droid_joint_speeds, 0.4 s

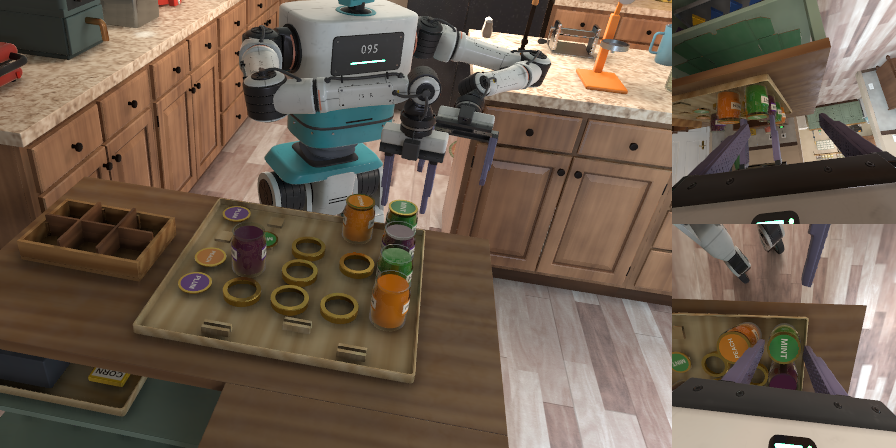R joints 91 25 -80 86 90 -100 106, 500 -103 1012, 0 0 -100, 71 70 0, 72. L joints 73 56 -81 134 39 -41 48, 477 36 1049, 60 -64 -47, 73 68 0, 128. Torso joints 389. Base. Camera 1337 -789 1636, -71 44 -54, 48 87 8

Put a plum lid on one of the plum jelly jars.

[0.05, 0.15, 0.07, 0.17, 0.07, -0.09, 0.04, 0.41, 0.00, -0.01, 0.00, 0.00, 0.00, -0.01, 0.00, 0.00, 0.000, 0.000, 0.000, 0.000]
